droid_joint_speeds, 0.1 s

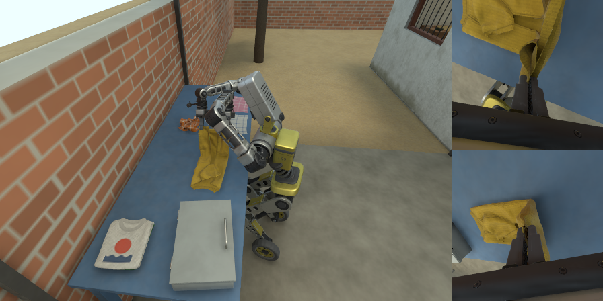R joints 122 15 -105 75 -44 80 40, 454 17 191, -10 33 -94, 25 -90 -35, 4. L joints 133 -1 -101 89 137 -102 99, 300 -19 190, -9 33 -94, 25 -91 -34, 3. Torso joints 240. Base. Camera -150 1060 1013, 30 -70 -65, -93 -38 -1

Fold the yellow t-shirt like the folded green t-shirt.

[0.20, -0.61, -0.03, -0.38, -0.06, 0.28, 0.24, 1.00, 0.10, 0.76, 0.18, 0.73, -0.06, 0.31, 0.10, 1.00, 0.000, 0.000, 0.000, 0.00]
